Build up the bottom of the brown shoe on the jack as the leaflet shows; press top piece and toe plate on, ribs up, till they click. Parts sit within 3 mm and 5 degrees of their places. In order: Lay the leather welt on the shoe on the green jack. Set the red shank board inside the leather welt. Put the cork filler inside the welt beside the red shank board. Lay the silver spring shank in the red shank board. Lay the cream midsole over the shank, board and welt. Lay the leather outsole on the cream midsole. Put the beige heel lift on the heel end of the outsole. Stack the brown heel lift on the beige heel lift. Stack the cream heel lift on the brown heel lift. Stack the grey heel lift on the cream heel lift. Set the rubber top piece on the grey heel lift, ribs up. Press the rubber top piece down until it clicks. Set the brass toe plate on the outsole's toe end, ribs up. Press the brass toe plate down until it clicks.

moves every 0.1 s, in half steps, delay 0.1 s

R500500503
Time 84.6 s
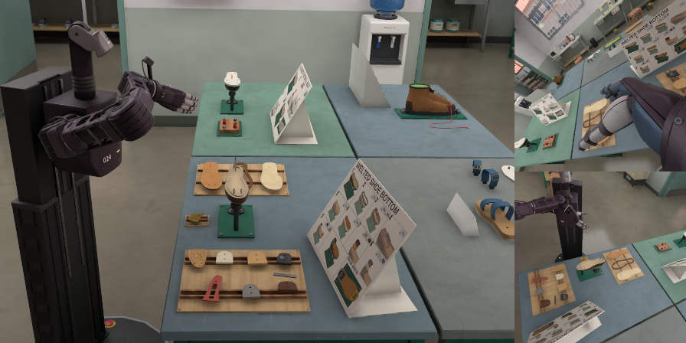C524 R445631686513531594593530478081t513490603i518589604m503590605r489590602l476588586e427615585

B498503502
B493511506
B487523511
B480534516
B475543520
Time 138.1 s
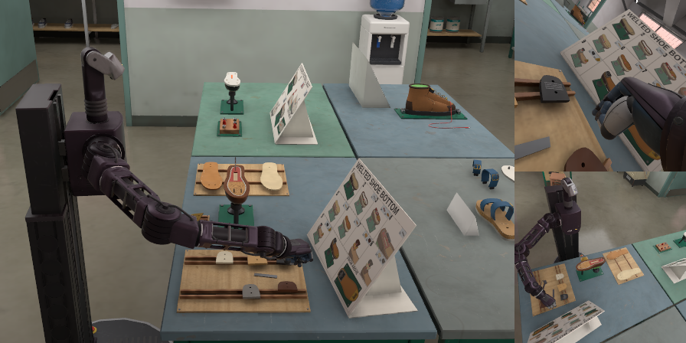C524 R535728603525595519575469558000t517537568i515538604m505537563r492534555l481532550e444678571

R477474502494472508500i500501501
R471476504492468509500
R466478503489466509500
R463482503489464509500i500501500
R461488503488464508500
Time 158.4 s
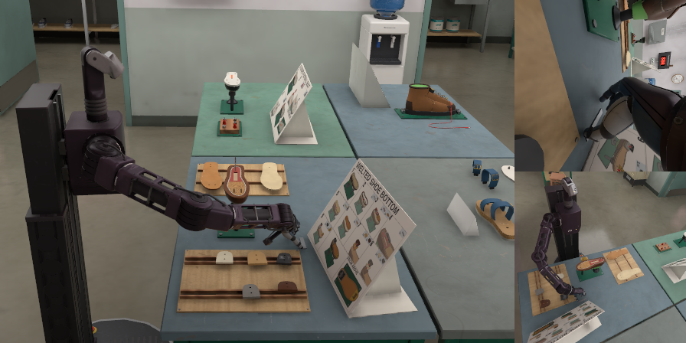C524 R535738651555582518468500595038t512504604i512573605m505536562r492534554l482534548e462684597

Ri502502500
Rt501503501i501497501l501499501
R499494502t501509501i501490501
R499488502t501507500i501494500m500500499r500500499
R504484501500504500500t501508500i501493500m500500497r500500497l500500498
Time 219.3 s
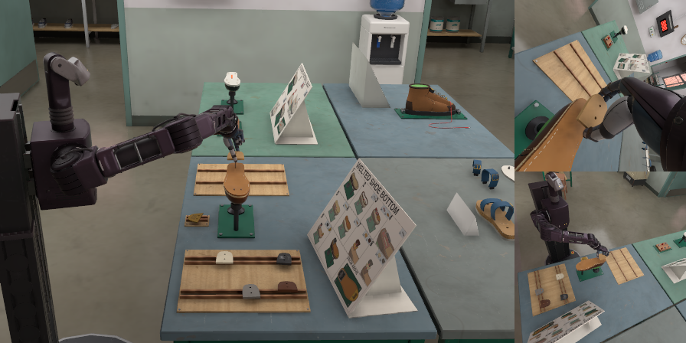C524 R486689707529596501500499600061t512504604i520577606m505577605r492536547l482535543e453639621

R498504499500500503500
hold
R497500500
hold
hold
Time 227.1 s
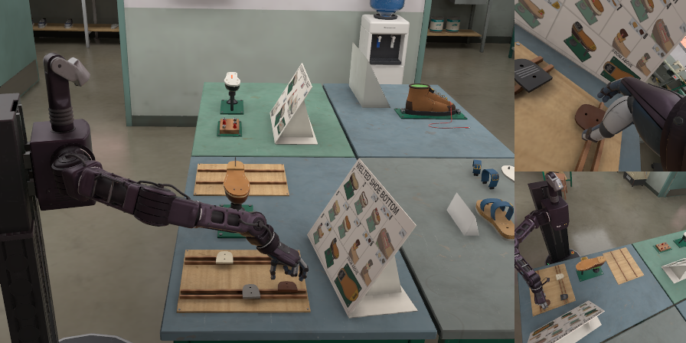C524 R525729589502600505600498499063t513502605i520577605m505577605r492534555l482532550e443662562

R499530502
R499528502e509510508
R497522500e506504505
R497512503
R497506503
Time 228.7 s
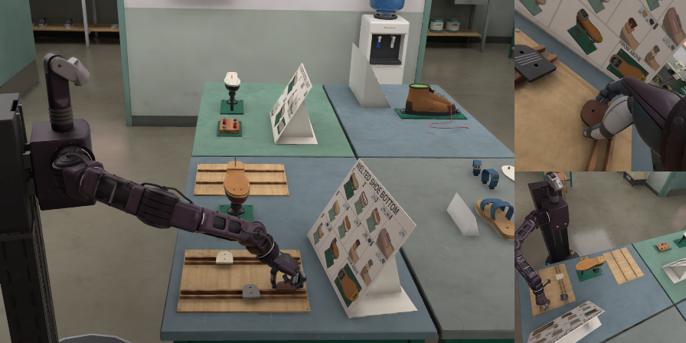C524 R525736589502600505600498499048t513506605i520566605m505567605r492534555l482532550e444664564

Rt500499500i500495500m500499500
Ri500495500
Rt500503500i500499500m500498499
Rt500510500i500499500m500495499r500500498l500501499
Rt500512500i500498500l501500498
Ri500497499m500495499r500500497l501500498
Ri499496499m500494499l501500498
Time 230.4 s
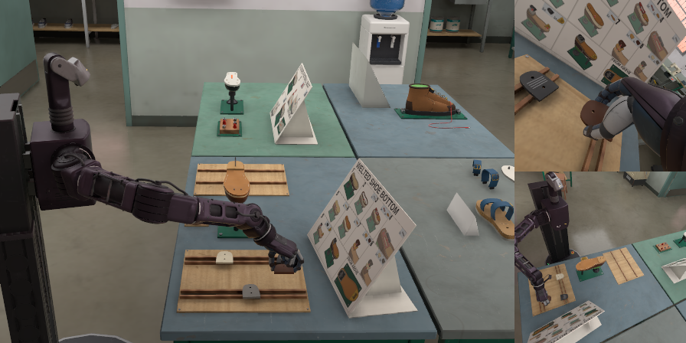C524 R523723595507600506600493499045t513507604i519563605m505565605r492533549l482534544e442659561

R465426597499502473500e497476500
R463434602499500470500e505480510
R463440605499500473500r499501499l500501500e516482524
R464444608501502477500e523486532
R464448611504502483500e529482546
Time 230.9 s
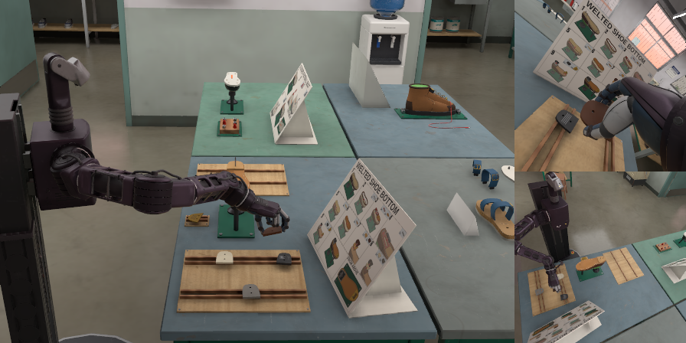C524 R516706618529596505596472498045t513507605i519563605m505565605r492535547l482535543e442653562

R464450611506500490500e533480557
R464452611505498497500e532472564
R464452611507498501500e530470567
R465452612509498502500e527470573
R465456612509498505500e522460579
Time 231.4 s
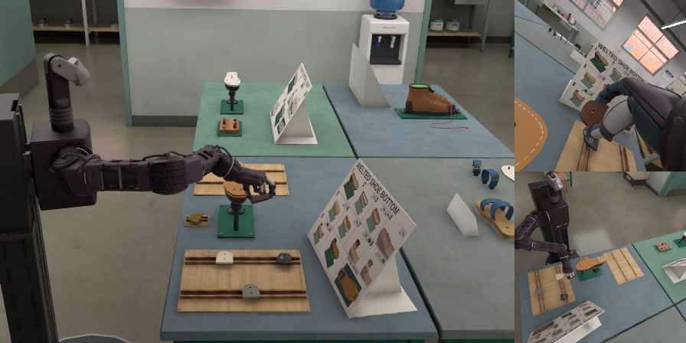C524 R507693648534593511594466496045t513507605i519563605m505565605r491535547l482535543e450646580

R464456614509496508500e513438590
R464458614511494512500t499510500i500496500r500501500e505434590
R465460612510494516500e501452585
R465464612510494522500e503474584
R467466613512492526500e502486581
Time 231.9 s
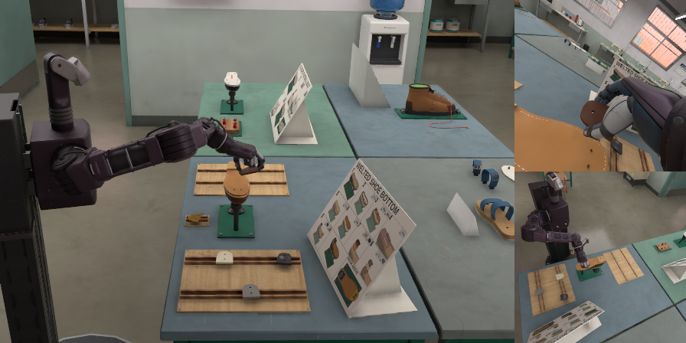C524 R498683675522596519597478497045t512507605i520563606m505565605r491536547l482535543e452634601

R467472616514492527500e501494585
R467480616512492526500e500502587
R465496612509492521500e498510590
R467512601507494514500
R475534573505496507500
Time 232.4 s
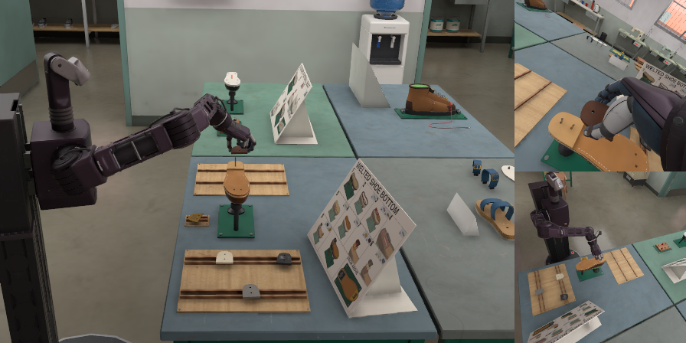C524 R490680700503596528600496502045t512507605i520563606m505565605r491536547l482535543e452634618

R485546545505498504500
R493542518
R496528505
R497514500
Rt501510499
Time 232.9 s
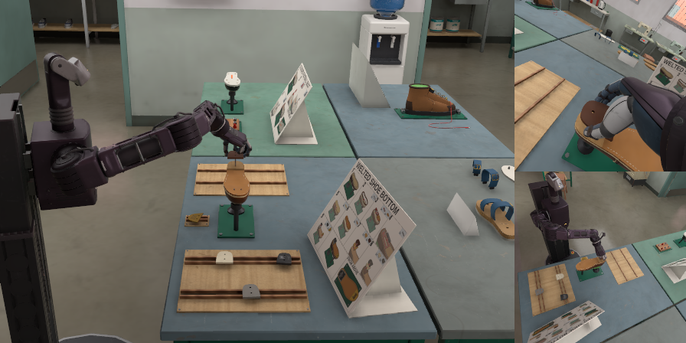C524 R488689708500595530600499503045t512507605i520563606m505565605r491536547l482535543e452640627

hold
hold
hold
R498502499
R498506499503500500500
R498516499
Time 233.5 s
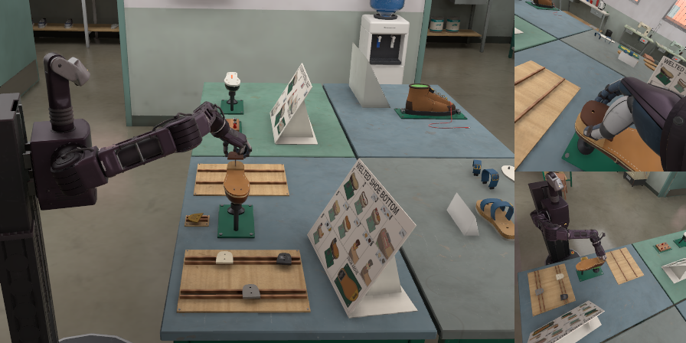C524 R488689708500595530600499503045t513507604i520563606m505565605r491536547l482535543e452641627

R496522499
R497526500
R497522500
R497516500
R497510500
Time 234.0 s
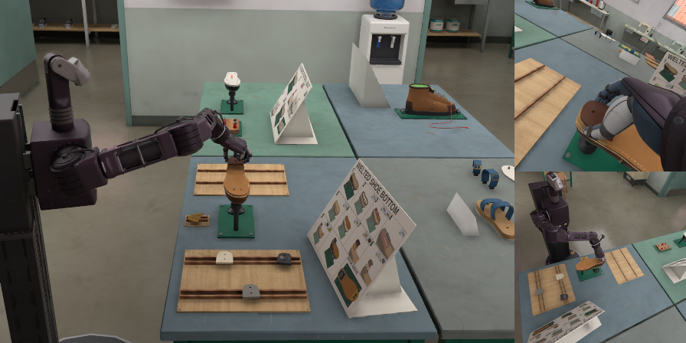C524 R488695708500595531600499503045t513507604i520563606m505565605r491536547l482535543e454644626

Re499496502
R497502500502502501500
hold
R499500502500500500500
hold
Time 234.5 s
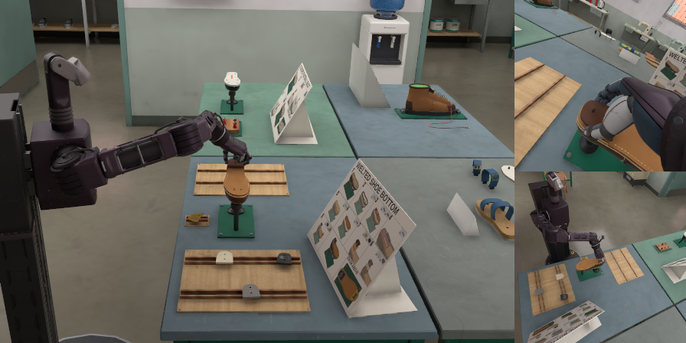C524 R488696708500595532600500502045t513507604i520563606m506565605r491536547l482535543e453644627

hold
hold
Rt500505500i500498499m500497499
Rt500501500i500499500m500499500
Rt500498500i500502500m500502500
Rt500496500i500505500m500504500
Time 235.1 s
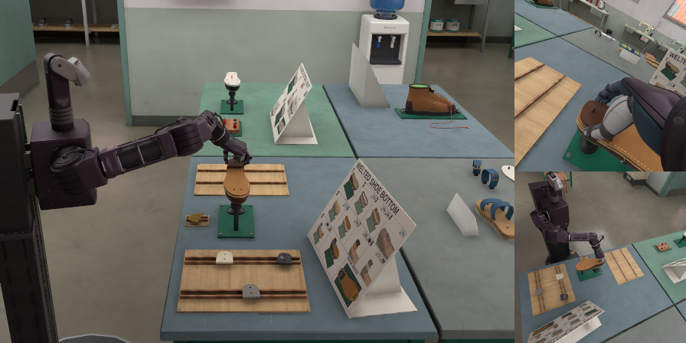C524 R488696708500595531600499503046t513505604i520563605m505565605r491536547l482535543e453644627

Rt500493500i500513500m500511500r500500501l500500501
Ri500511500m500509500r500499504l500498504
Rt499500500i500507500r500499503l500499503
Rt500504500i500501500r500499505l501498504
Rr500499504l501499503
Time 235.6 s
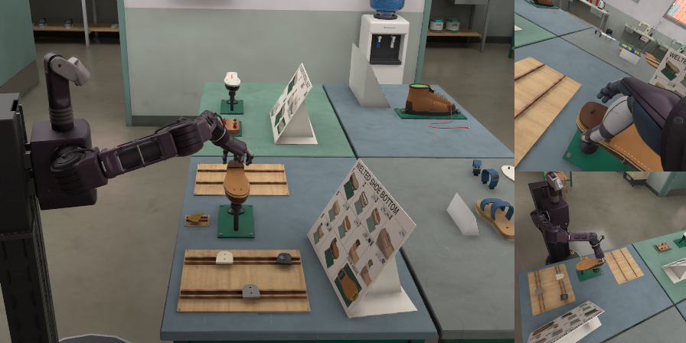C524 R488696708500595531600499503063t513500604i520575606m506575605r491535551l481534546e453644627

Rr500499504
Rr500500502
Rl500500501
Rr500500501l500500501
R497498500t500494500i500506500m500506500
R497488500
R496474499
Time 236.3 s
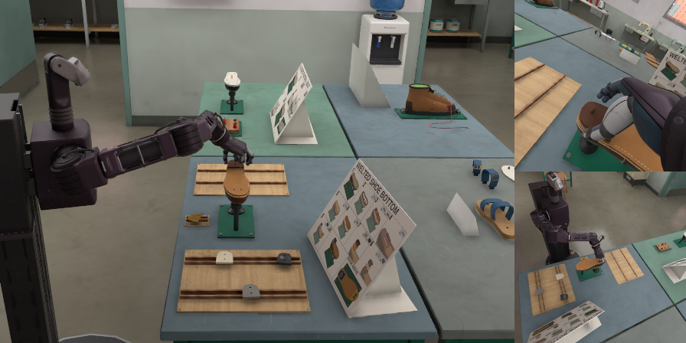C524 R488695708500595531600499503065t513500605i520578606m506578606r492534555l482533550e453643627

R497456495498496499500t500498500
R494442485496490499500i500501500
R494440464493480499500
R494448440490472499500
R494462424487468500500e499474418
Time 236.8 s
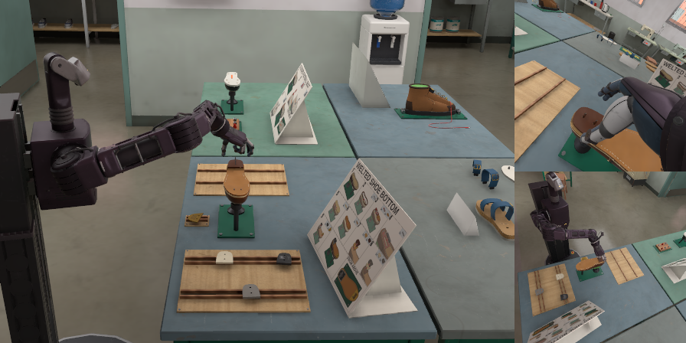C524 R487684703498596528599499512072t513497605i520582606m506581605r492534556l482533550e453638618

R492476417486464498500
R490490416485462496500
R490498416485462496500
R490504416484464494500
R489508417485464493500
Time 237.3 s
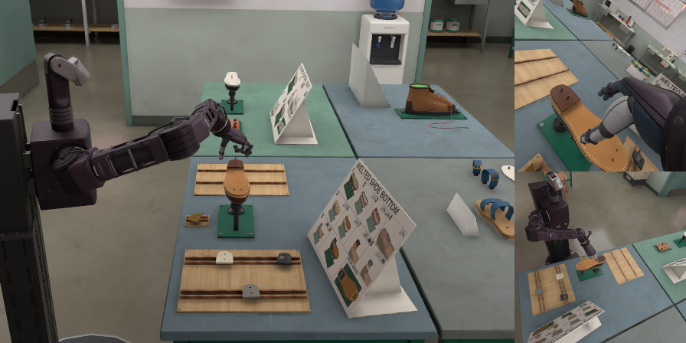C524 R486680682494599516591499541072t513497605i520582606m506581605r492534556l482533550e452636597

R489512417487462494500e482510416
R489514417488462492500
R489516417488462492500
R488518419488464490500
R489522417488464490500
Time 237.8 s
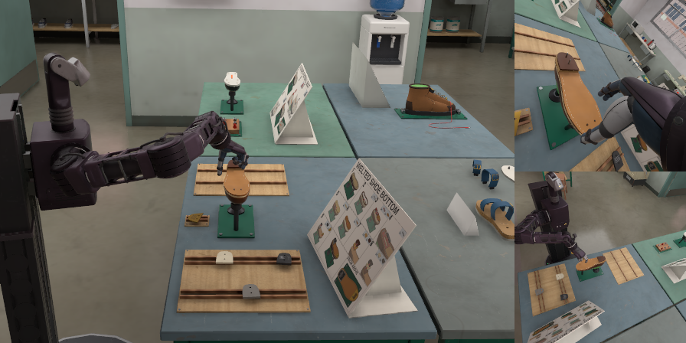C524 R484684661498600504574498568072t513497605i520582606m506581605r492534556l482533550e447641577

R489526420488462490500
R491532421491462489500
R489536423492462488500
R490544426492462488500
R490548428490462487500e460532445
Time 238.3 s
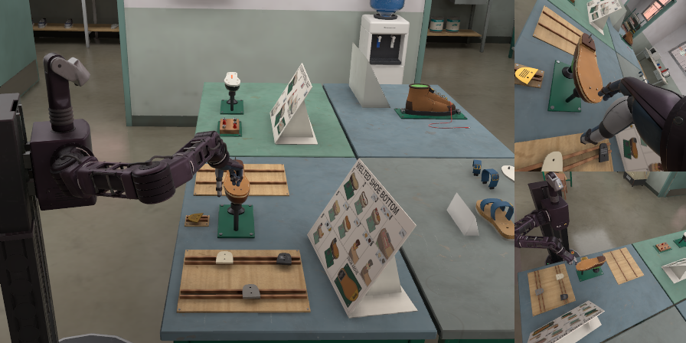C524 R482691641509600497549498587072t513497605i520582606m506581605r492534556l482533550e439650560

R490556437493464486500e460534451
R491562443494464485500e462534458
R492572451496462486500
R492576457496462486500
R494580466496466486500
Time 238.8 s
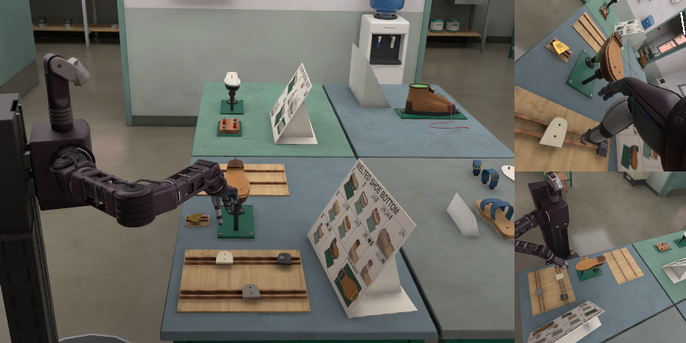C524 R481707626521598498519498598072t513497605i520582606m506581605r492534556l482533550e431659550

R497582476498470487500
R496578486499476492500
R498566493500484494500
R498546499
R499530502
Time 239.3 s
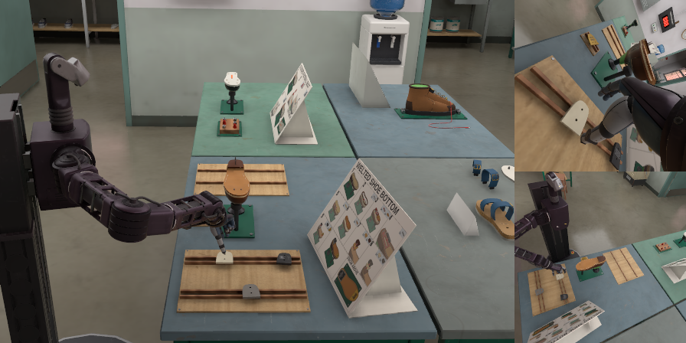C524 R481725621529596502498499600072t513497605i520582606m506581605r492534556l482533550e430665549

R499514502
hold
hold
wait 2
R499510502
R499522502498500499500
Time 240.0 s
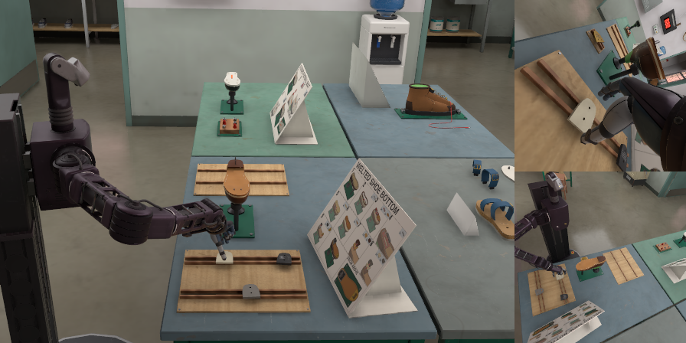C524 R481728621529596502498499600072t513497605i520582606m506581605r492534556l482533550e430666549

R499530502
R497528503e508502506
R497524503
R499514502
R499508502
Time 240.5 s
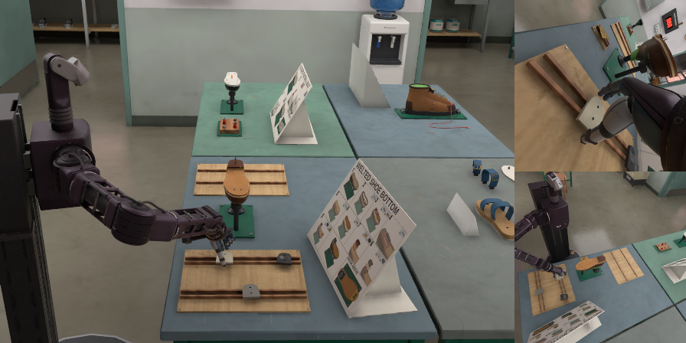C524 R481734622529596501498499600072t513497605i520582606m506581605r492534556l482533550e432667551

R499502502
hold
hold
Rt500505500i500496500m500495500
hold
Rm500495500
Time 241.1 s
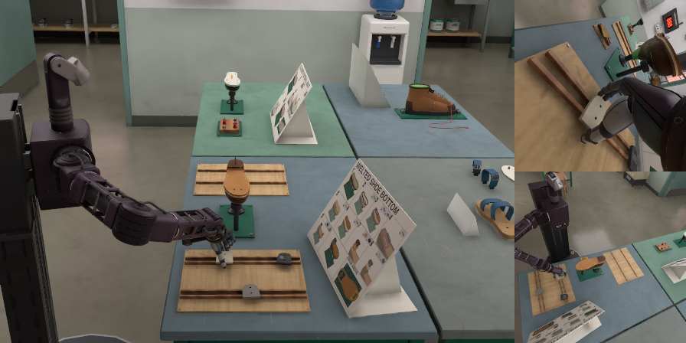C524 R481735622530596501498499600065t513501605i520578606m506578605r492534556l482533550e432667551

Rt500504500i500497500m500495500
Rt500505500i500497500m500495500
Ri500497500m500495500
Rt500499500i500497500m500500499
Rt500499500i500497500
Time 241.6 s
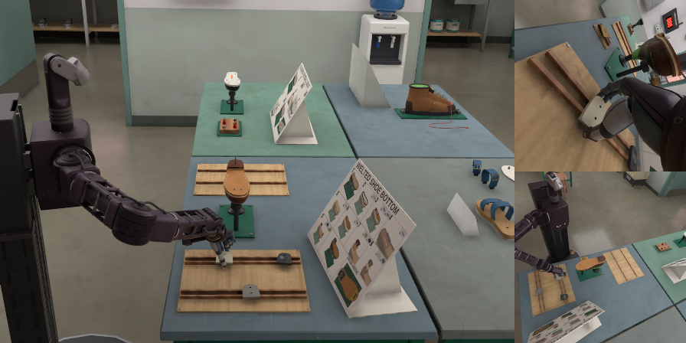C524 R481735622530596501498499600058t513504605i520575606m505574605r492534556l482533550e432667551

Ri500497500
Ri500496500m500500501
Rt500502500i500501500m500499501
Rt500507500i500499500m500497500r500500499
Rt500511500i499498500m500495499r500500497l501500498
Rt500509500i499496500
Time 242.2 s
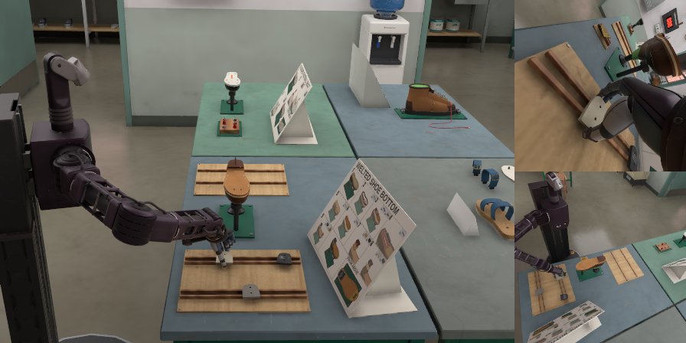C524 R481735622530596501498499600056t513504604i520573606m505573605r492534555l482533549e432667551

Rt500509500i499494500m500494500
Rr500500498l501500498
Ri500495500r500500498
Rr500500498l500500498
hold
R499496502r500500498l500500498
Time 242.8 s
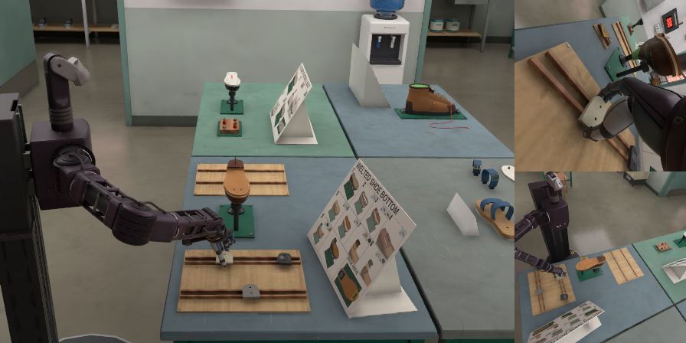C524 R481735622530596501498499600055t513505604i520572606m505572606r492534551l483533546e432667551

R499488502
R499474502
R497454503r500501498l500501499
R499436507
R500414518
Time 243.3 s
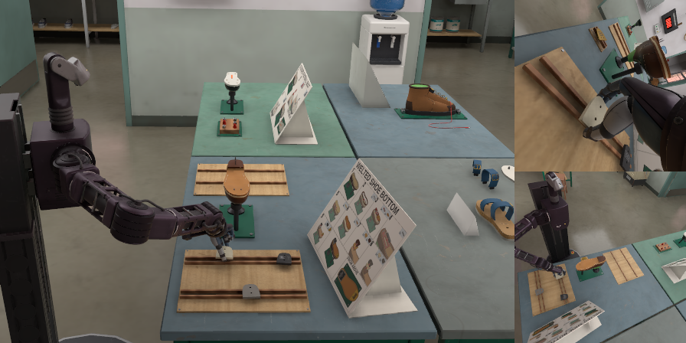C524 R481727622530596501498499600055t513505604i520572606m505572606r492534548l482534544e430665549

R501400530
R501394545500498500500e517460517
R502396559
R504404576
R504412588498500499500
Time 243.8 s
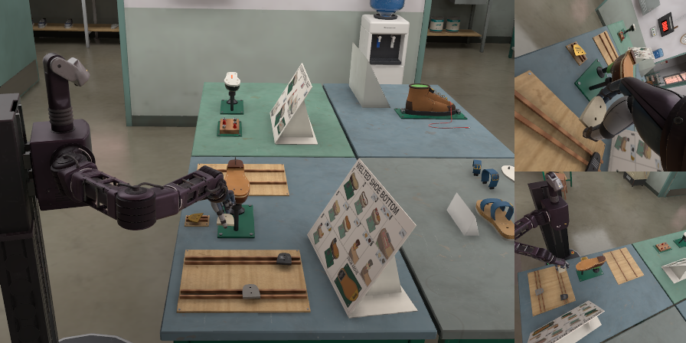C524 R481705631530595502498499600055t513505604i520572606m505572606r492534548l482534544e433658552

R505424596
R506432602
R505442606e547454581
R506446610e543456589
R505452615e539458599
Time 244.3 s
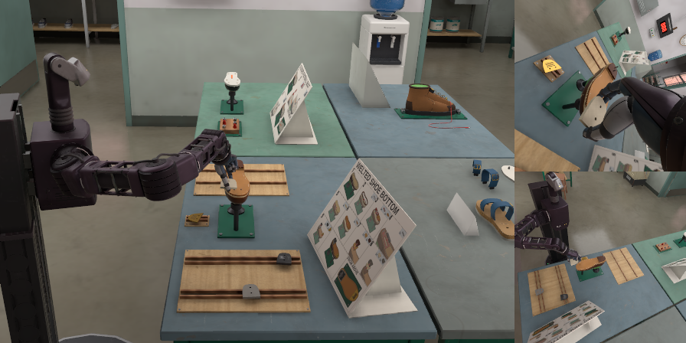C524 R483688655530595501498500600055t513505604i520572606m505572606r492534548l482534544e445647569

R506458617500498497500e534466602
R507464616e527472604
R507468619e522478610
R507476621e515484615
R506486620
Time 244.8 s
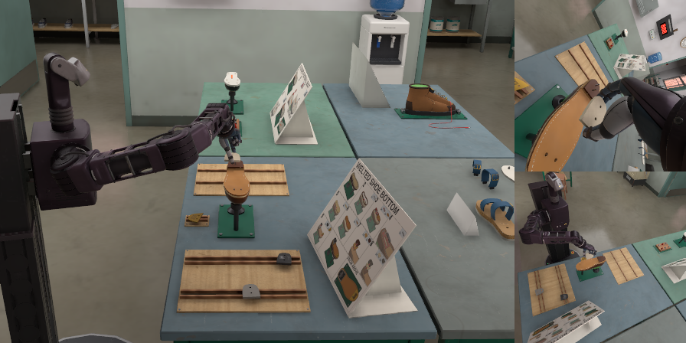C524 R485678686530595500497501600055t513505604i520572606m505572606r492534548l482534544e453638600

R505508615
R505528599
R504546566
R502554535
R500546513e504516511
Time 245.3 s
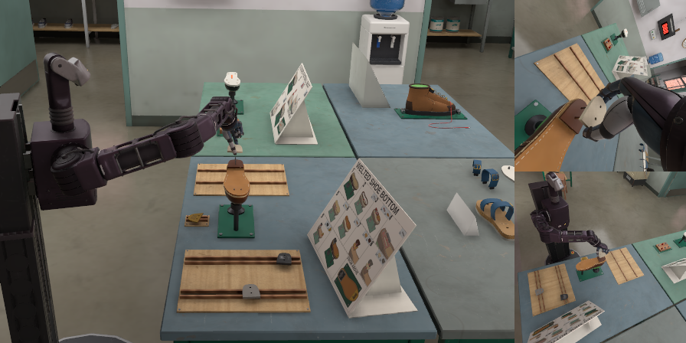C524 R486683706530595500497501600055t513505604i520572606m505572606r492534548l482534544e454641619

R499530502
R497514500
hold
hold
hold
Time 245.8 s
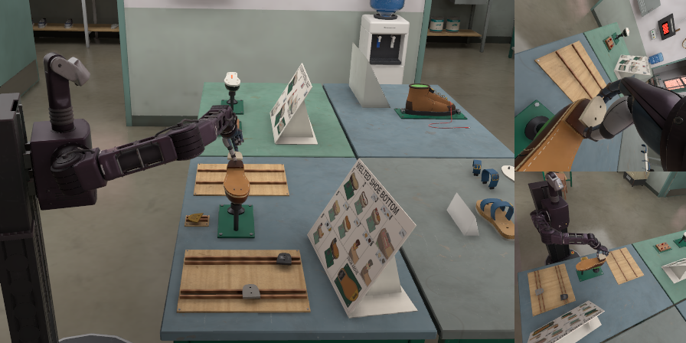C524 R486689707531595501497500600055t513505604i520572606m505572606r492534548l482534544e455644621

hold
R500500500500500497500
R498502499498500496500
R498506499498500493500
R497510500498500493500
R497516500
R497520500
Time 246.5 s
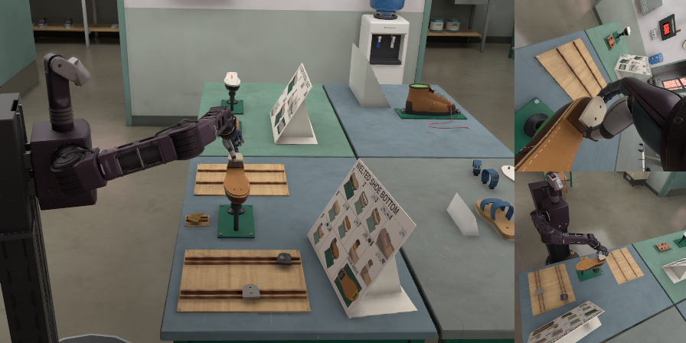C524 R486690707534594500497501600055t513505604i520572606m505572606r492534548l482534544e455643620

R497518500
R497512500
hold
hold
hold
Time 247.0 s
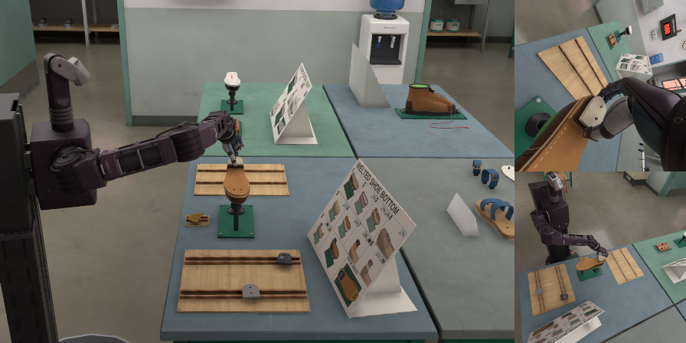C524 R486694707535594500497501600055t513505604i520572606m505572606r492534548l482534544e455645620

Rt501507500i500497500m500496499r500501499l500501499
Rt500502500i500499500m500499500r500501500l500501500
Rt500499500i500501500m500501500r500499500l500500501
Rt500497500i500503500m500503500r500499500l500499501
Rt500495500i500505500m500505500l500499500
Rt500494500i500507500m500508500r500500503l501499502
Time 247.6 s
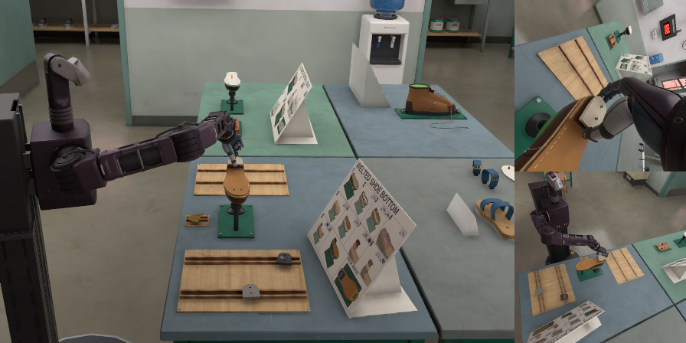C524 R486694707535594500497501600059t513503604i520574605m505574606r492534548l482534544e455645620

Rt500496500i500506500m500505500r500499503l501498503
Ri500503500r499501505l500499505
Rr500500504l500500503
Rt500501500l500500502
Rr500500502l500500501
